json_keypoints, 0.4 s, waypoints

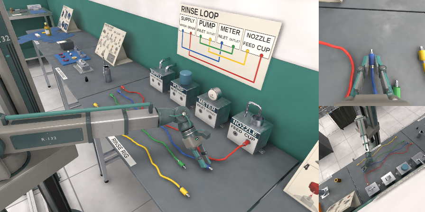R 594 522 34, 66 -11 -74, -15 -99 0, 16. Base. Camera 800 -63 726, -50 66 -56, 79 61 0
{"arm": {"points": [514.1, 535.0, 122.7, 596.5, 540.3, 33.8, 590.9, 504.5, 33.9]}, "base": [0.0, 0.0, 0.000]}

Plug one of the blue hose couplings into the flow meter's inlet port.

{"arm": {"points": [509.5, 536.2, 165.6, 590.6, 533.7, 76.7, 587.5, 513.4, 76.7]}, "base": [-0.2, 0.1, 0.000]}
